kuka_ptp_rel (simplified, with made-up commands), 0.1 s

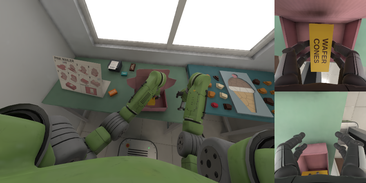R joints 13 -37 94 51 128 137 -65, 434 -279 924, 0 0 -100, -100 0 0, 81, tips 19 -49 147, 18 48 147, -18 49 147, -18 -49 147. L joints -37 -11 73 49 127 131 -97, 465 -59 925, 15 1 -99, 9 -100 0, 48, tips 19 33 146, 18 -31 146, -18 -32 147, -18 33 147. Torso joints 727. Base. Head 6 58. Camera 102 6 1560, 53 6 -85, 11 -99 0

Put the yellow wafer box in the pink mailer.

R: PTP_REL {A1 0.02, A2 0.06, A3 -0.01, A4 -0.06, A5 0.00, A6 0.01, A7 -0.02}
R: GRIP(82.0)
L: PTP_REL {A1 -0.01, A2 0.18, A3 -1.26, A4 0.42, A5 0.70, A6 -1.30, A7 0.87}
L: GRIP(33.6)
